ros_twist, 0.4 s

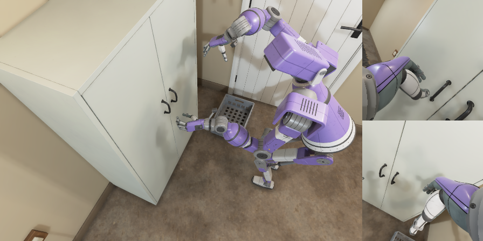R 541 -17 1154, 0 0 -100, 100 0 0, 96, tips 15 -12 123, 21 106 124, 4 106 125, -13 107 122. L 614 285 954, 91 -34 -24, -38 -92 -12, 28, tips 15 -25 124, 21 -69 125, 4 -68 125, -12 -69 122. Camera 255 871 1992, 28 -46 -84, -90 -43 -7

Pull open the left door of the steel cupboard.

right_twist: {linear: {x: 0.000, y: 0.000, z: 0.000}, angular: {x: 0.00, y: 0.00, z: 0.00}}
right_gripper: {position: 0.096}
right_thumb: {thumb_x: 0.000, thumb_y: 0.000, thumb_z: 0.000}
right_index: {index_x: 0.000, index_y: 0.000, index_z: 0.000}
right_middle: {middle_x: 0.000, middle_y: 0.000, middle_z: 0.000}
right_ring: {ring_x: 0.000, ring_y: 0.000, ring_z: 0.000}
left_twist: {linear: {x: 0.109, y: -0.055, z: -0.027}, angular: {x: -0.31, y: -0.20, z: 0.31}}
left_gripper: {position: 0.028}
left_thumb: {thumb_x: 0.000, thumb_y: 0.000, thumb_z: 0.000}
left_index: {index_x: 0.000, index_y: 0.000, index_z: 0.000}
left_middle: {middle_x: 0.000, middle_y: 0.000, middle_z: 0.000}
left_ring: {ring_x: 0.000, ring_y: 0.000, ring_z: 0.000}
